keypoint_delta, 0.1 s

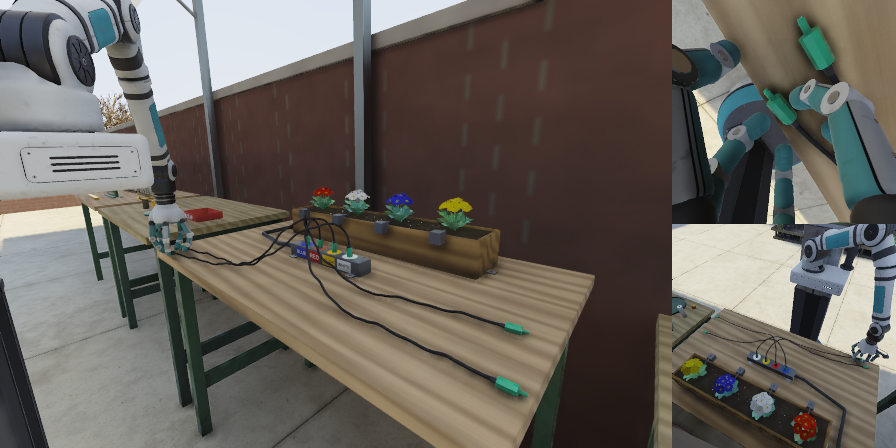R -556 293 995, -4 100 3, 82 5 -57, 84, tips 0 -63 147, 20 -6 148, 25 35 147, -25 34 146, -20 -7 148. Base. Camera 1119, -1 22 97, 100 3 0

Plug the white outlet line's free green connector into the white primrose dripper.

R505509496495500502504500499t500500500i497501500m500499500r500500500l503501500
